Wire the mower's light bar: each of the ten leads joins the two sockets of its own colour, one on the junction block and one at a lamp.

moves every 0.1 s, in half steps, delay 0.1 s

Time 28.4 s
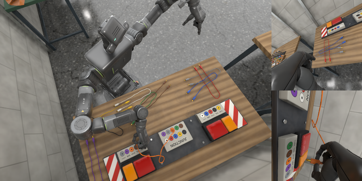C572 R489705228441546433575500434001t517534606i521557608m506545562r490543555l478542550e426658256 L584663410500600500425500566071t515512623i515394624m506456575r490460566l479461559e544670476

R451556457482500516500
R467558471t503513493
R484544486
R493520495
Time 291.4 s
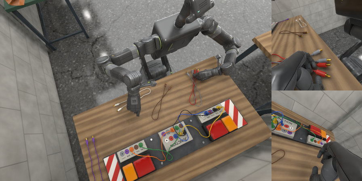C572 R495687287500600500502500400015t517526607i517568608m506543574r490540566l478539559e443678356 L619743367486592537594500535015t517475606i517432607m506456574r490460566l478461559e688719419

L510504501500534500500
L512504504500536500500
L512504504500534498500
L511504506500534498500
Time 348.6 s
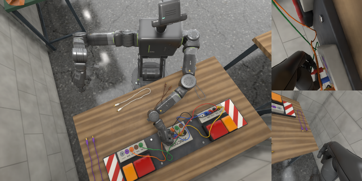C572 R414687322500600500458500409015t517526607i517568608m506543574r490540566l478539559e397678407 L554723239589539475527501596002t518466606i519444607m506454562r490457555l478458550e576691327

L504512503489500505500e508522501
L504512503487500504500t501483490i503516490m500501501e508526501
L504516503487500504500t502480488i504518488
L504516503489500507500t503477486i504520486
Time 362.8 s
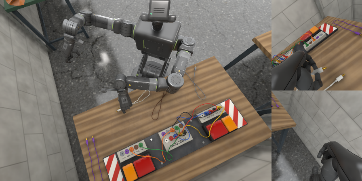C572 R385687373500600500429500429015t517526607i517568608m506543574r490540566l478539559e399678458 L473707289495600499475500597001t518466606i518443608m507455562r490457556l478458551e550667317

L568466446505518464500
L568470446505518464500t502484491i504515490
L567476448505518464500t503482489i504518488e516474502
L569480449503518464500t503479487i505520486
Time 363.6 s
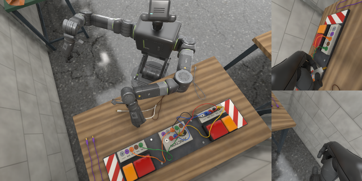C572 R385687373500600500429500429015t517526607i517568608m506543574r490540566l478539559e399678458 L501697269542591500499500600001t519465606i519444607m507455562r490457556l478458551e557660317

L569500451497520465500
L569504451497518465500t503476484i506523482e529494496
L569508453495518465500t503480487i505521485
L571510453493518465500t502484490i504517488m500499498r500499498l500500499
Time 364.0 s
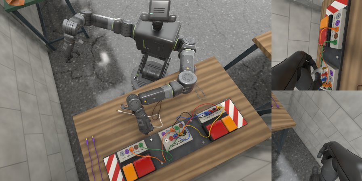C572 R385687373500600500429500429015t517526607i517568608m506543574r490540566l478539559e399678458 L516697258563578492512500599001t518465606i519444608m507455562r490457556l478458551e562659315

L569518453493520465500t501488493i503513492m500499499r500499499
L567522452491518464500
L567528454488518466500m500501501r500501501l501500501
L564534456488518466500
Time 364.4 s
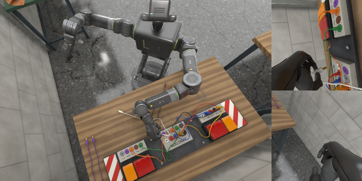C572 R385687373500600500429500429015t517526607i517568608m506543574r490540566l478539559e399678458 L532701246580556478527500596001t519466606i519443608m507454561r490456555l477458550e572662313

L560544460490516470500
L553552465491514475500
L542556475494510485500
L526552485
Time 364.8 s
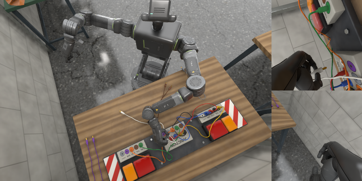C572 R385687373500600500429500429015t517526607i517568608m506543574r490540566l478539559e399678458 L544710237586537465537500593001t519466606i519444608m507455562r490457556l478458551e578667311

L513532494
hold
hold
L502498502
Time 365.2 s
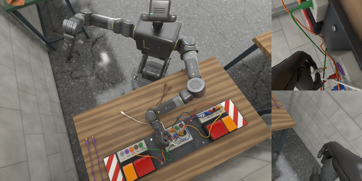C572 R385687373500600500429500429015t517526607i517568608m506543574r490540566l478539559e399678458 L546716236586536464538500592001t518466606i519444608m507455562r490457556l478458551e579670311

hold
L502504500
L502512500
L502518502502500502500
L500520502
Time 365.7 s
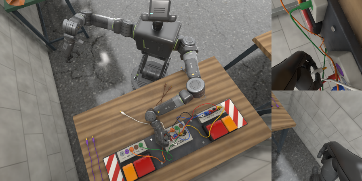C572 R385687373500600500429500429015t517526607i517568608m506543574r490540566l478539559e399678458 L546717236586536464538500592001t518466606i519444608m507455562r490457556l478458551e579671311

L500516502502500502500
L502510500
L502504500500500502500
hold
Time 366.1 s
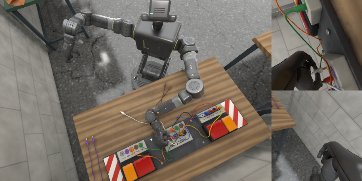C572 R385687373500600500429500429015t517526607i517568608m506543574r490540566l478539559e399678458 L546721236586538465538499592001t518466606i519444608m507455562r490457556l478458551e578673311

hold
L504498503
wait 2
L504504503
L504508503
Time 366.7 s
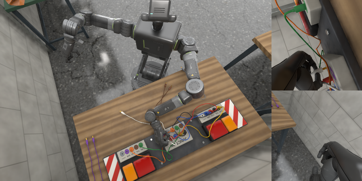C572 R385687373500600500429500429015t517526607i517568608m506543574r490540566l478539559e399678458 L546721236586538465538500592001t518466606i519444608m507455562r490457556l478458551e579673310

L504510503
L502508500
L502506500t501484492i503515491m500500501
Lt501482490i504518489
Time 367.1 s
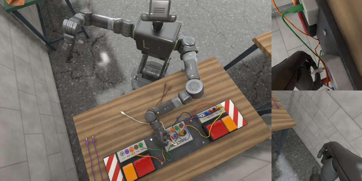C572 R385687373500600500429500429015t517526607i517568608m506543574r490540566l478539559e399678458 L546723236586538465538500592001t519466606i519443608m507455562r490457556l478458551e579674310

Lt502479487i504520486
Lt503477485i505523484
Lt504474482i506525481
L504504503498500502500t504472480i506526479
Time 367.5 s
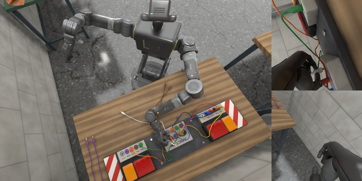C572 R385687373500600500429500429015t517526607i517568608m506543574r490540566l478539559e399678458 L546723236586538465538500592001t518465606i519443608m507455563r490457556l478458551e578674310

L504508503494500503500i507527478
L504514503491500505500
L504516503491500507500t504472479e500502500
L504518503491500507500e502504500
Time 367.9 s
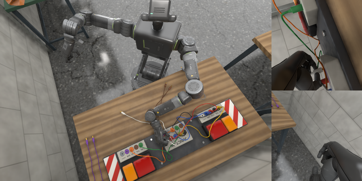C572 R385687373500600500429500429015t517526607i517568608m506543574r490540566l478539559e399678458 L546724236585538463538504592001t517465606i518443608m507455563r490457556l478458551e579675310

L504520503489500507500
L504522501489500507500
L506522501491500507500
L506522501493500505500
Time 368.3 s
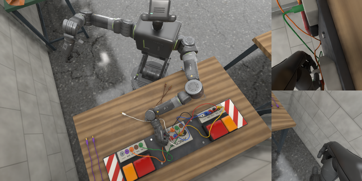C572 R385687373500600500429500429015t517526607i517568608m506543574r490540566l478539559e399678458 L546726236583539460537515592000t514464606i518443608m507455563r490457556l478458551e579676310

L506522501
L506522501502502500500
L506520501504502503500
L506520499506502503500
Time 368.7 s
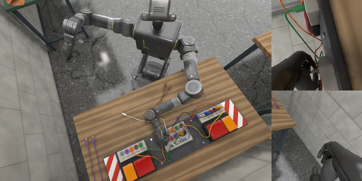C572 R385687373500600500429500429015t517526607i517568608m506543574r490540566l478539559e399678458 L546727236582540458537519591000t512463605i518442608m507455563r490457556l478458551e580677310

L506520499505502505500
L504514499508500499500
L504506499515500490500
L502498498520500483500
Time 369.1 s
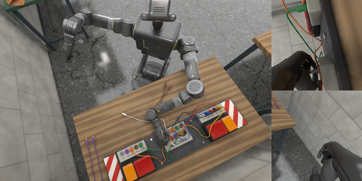C572 R385687373500600500429500429015t517526607i517568608m506543574r490540566l478539559e399678458 L546727236581543459537517591000t512463605i518442608m507455563r490457556l478458551e581677310

L502490498521500481500
L502488500516500486500
L502488500507500493500
L504494503498500500500
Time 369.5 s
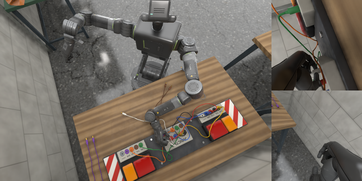C572 R385687372500600500429500429015t517526607i517568608m506543574r490540566l478539559e399678458 L546726236585538465538500592000t516464606i518443608m507455563r490457556l478458551e578675310

L504502503494500503500
L504506503493500505500
L504506503496500503500
Lt505476483i506526481m500500499
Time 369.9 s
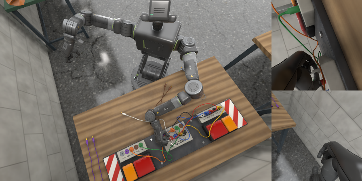C572 R385686373500600500429500429015t517526607i517568608m506543574r490540566l478539559e399678458 L546726236585538463538504592000t516464606i518442608m507455563r490457556l478458551e579676310

L502504500t506478485i506525483
Lt506475482i506526480
Lt506474481i506527479m500500501
Lt505481489i505519486m500501503r500501502l500501501
Lt503496497i501503496m500502507r500501504l501502505
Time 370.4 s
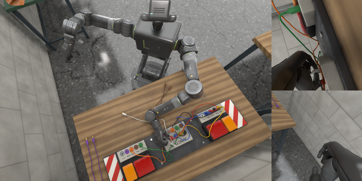C572 R385687373500600500429500429015t517526607i517568608m506543574r490540566l478539559e399678458 L546726236585538463538505592000t515464606i519443608m507455562r490457556l478458551e579676310

Lt502508501i499491499m500501507r500502508l501503506
Lt502511502i499489500m500500506r500501505l501502506
Lt502512502i498489500m500500506
Lt501509500i499495500r500500502
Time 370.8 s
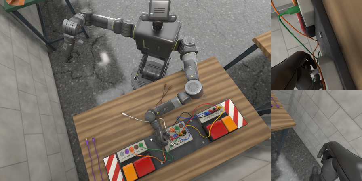C572 R385687373500600500429500429015t517526607i517568608m506543574r490540566l478539559e399678458 L546726236585539463538505592008t517470606i518436607m507457570r490459563l479461557e579676310

Li500499500l500500502
Lr500500502
L502488502t500501500i500501500
L497474504t500499500r500501501e494482501
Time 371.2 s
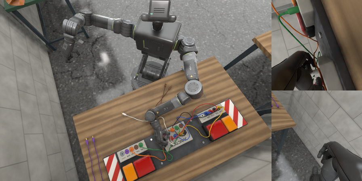C572 R385687373500600500429500429015t517526607i517568608m506543574r490540566l478539559e399678458 L546726236585538463538505592019t518478606i517431607m507457574r490459565l478461559e578676310

L487460508r500501501
L474454515t500498500
L455454522t499497500
L440452528502500502500
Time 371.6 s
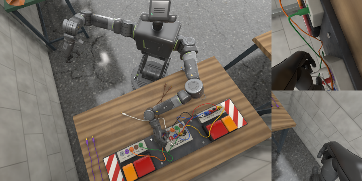C572 R385687373500600500429500429015t517526607i517568608m506543574r490540566l478539559e399678458 L542719238585538463538505592017t518476606i517431607m507457574r490460566l478461560e576671311

L448444527505500511500
L465438522509500521500e495462507
L473444523514500530500
L468456526516500534500
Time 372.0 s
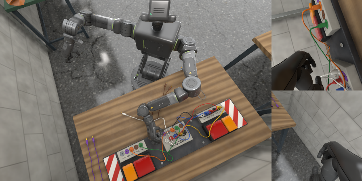C572 R385687373500600500429500429015t517526607i517568608m506543574r490540566l478539559e399678458 L532709242582546464538504592015t517474606i517431607m507457574r490460566l478461560e573666312

L460468529515500536500
L456472530515502536500
L455478532517502537500
L455482532517500537500
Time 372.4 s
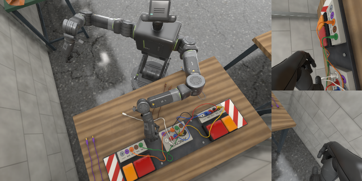C572 R385687373500600500429500429015t517526607i517568608m506543574r490540566l478539559e399678458 L522702249564571471538504593015t517474606i517431607m507457574r490460566l478461560e574662313

L455488534517500537500
L453490534515500538500e500498500
L451494536517500539500
L449496536517500537500
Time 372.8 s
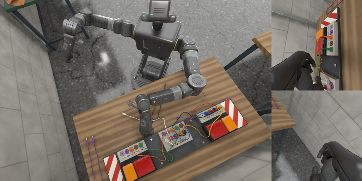C572 R385687373500600500429500429015t517526607i517568608m506543574r490540566l478539559e399678458 L510701256543588480537503593015t517474606i517431607m507457574r490460566l478461560e575662313

L449502536517500537500
L449506538515500538500
L451510538515500538500
L449514538515500538500
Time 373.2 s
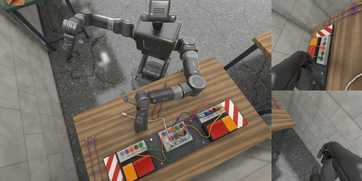C572 R385687373500600500429500429015t517526607i517568608m506543574r490540566l478539559e399678458 L500702263522597490537502593015t517474606i517431607m507457574r490460566l478461560e575665312

L449518538517500537500e503524496
L449524538517500537500
L449530538515500538500
L449542538515500538500
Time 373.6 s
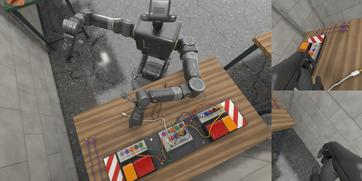C572 R385687373500600500430500429015t517526607i517568608m506543574r490540566l478539559e399677458 L487705271495600501536501593015t517474606i517431607m507457574r490460566l478461560e576671311

L447552537515500538500
L449564536516500534500
L453580536511500526500
L460588529506500515500e484554502
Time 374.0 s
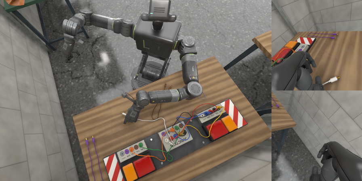C572 R385687373500600500429500429015t517526607i517568608m506543574r490540566l478539559e399678458 L474719280467594513536500593015t517474606i517431607m507457574r490460566l478461560e576686310

L473586521
L487576510
L497544506
hold
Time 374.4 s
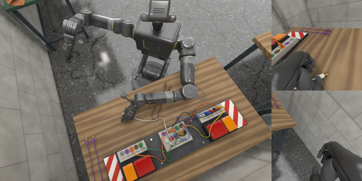C572 R385687373500600500429500429015t517526607i517568608m506543574r490540566l478539559e399678458 L468734283464592514536500593015t517474606i517431607m507457574r490460566l478461560e574693311

hold
hold
hold
L504514499500504500500
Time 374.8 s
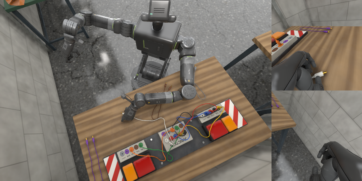C572 R385687373500600500429500429015t517526607i517568608m506543574r490540566l478539559e399678458 L468736283463592514536500593015t517474606i517432607m507457574r490460566l478461560e574694311

L506528499500508500500
L508532499500508500500
L504522501
L502518502
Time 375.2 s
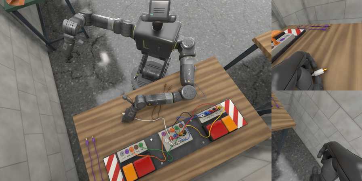C572 R385687373500600500429500429015t517526607i517568608m506543574r490540566l478539559e399678458 L469741283464592516540500592015t517474606i517432607m507457574r490460566l478461560e575697311

L502512502
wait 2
Lt500500501
Lt500499500i500502500
Lt500496499i501505498m500500498r500500498l501499498
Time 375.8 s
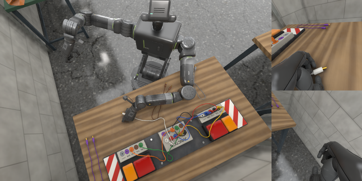C572 R385687373500600500429500429015t517526607i517568608m506543574r490540566l478539559e399678458 L469743283464592516540500592014t517474606i517432607m507457574r490460566l478461560e575698311

Lt501488496i502512495m500500497r500500497
Lt502478491i504520490m500500497l501500497
Lt503474487i505522487m500500497r500500497l500500498
Lt503480490i504518490m500500497r500500497l500500498
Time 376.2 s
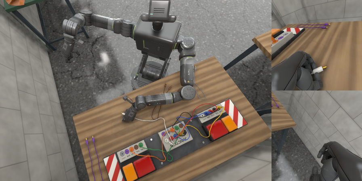C572 R385687373500600500429500429015t517526607i517568608m506543574r490540566l478539559e399678458 L469744283464592516540500592001t518465603i519441604m507457571r490460563l479461557e575699311

Lt502483492i503516492m500500497r500500497l501500498
Lt501488494i502513494m500500497r500500497l501499498
Lt501491495i503512494m500500497l500499498
Lt501488493i502514491m500500497r500499497l500500498
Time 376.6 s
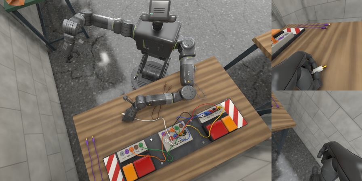C572 R385687373500600500430500429015t517526607i517568608m506543574r490540566l478539559e399678458 L469743283464592515540500592000t518464605i522441606m507457567r490460559l479460554e575699311

Lt502485490i500516489m500500497l500500498
Lt503482488i499518488m500499498r500499498l500499498
Lt504478485i503521485m500499498
L504496501t504479486m500499499r500499499l500499499
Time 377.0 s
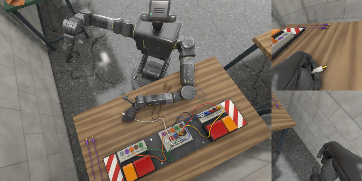C572 R385687373500600500429500429015t517526607i517568608m506543574r490540566l478539559e399678458 L469744283464592516540500592000t518463604i519441605m507456564r490459557l478459552e575699311

L502488500t504475484i505524483m500499499
L504472501t504476485i505524484r499499499e501480496
L504454501t503480488i504521487m500499499r499499499l500499499
L512440500t503484491i504518489m500499498r500499498l500499498
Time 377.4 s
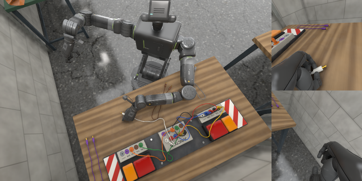C572 R385687373500600500429500429015t517526607i517568608m506543574r490540566l478539559e399678458 L469740283464592516540500592000t518463605i518441607m507455563r490458556l478458551e575697311

L520432501t502488493i503514491r500499498
L536422501497498494500t502489495i503512493r500498499
L551414499494498487500m500500501r500499500e525442495
L567414499491498479500t502488494i501514492r500500501l500501501e531434498
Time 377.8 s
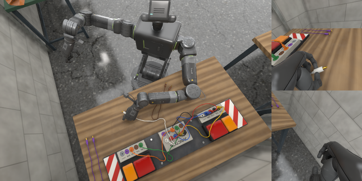C572 R385687373500600500429500429015t517526607i517568608m506543574r490540566l478539559e399678458 L476724283468594513539500592000t517464606i527443607m507454561r490456554l478457549e580687310

L581420499490498472500t503484490i495514490m500501501e534434501
L591430500488498470500t505481488i498517488e538442503
L597440499488498468500t505479486i505520485e539444507
L601448497486498466500t504476484i505522483
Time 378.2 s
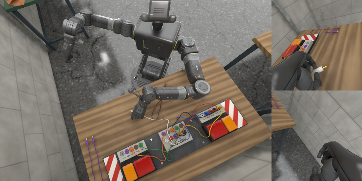C572 R385687373500600500429500429015t517526607i517568608m506543574r490540566l478539559e399678458 L494710282487599505538500593000t518464605i518442607m507455562r490457555l478458550e588675311

L605454498486496466500t504474482i506524481m500500501
L607464498487496464500
L609468496489496464500t504475482
L609474496489496464500i506524480e550470517
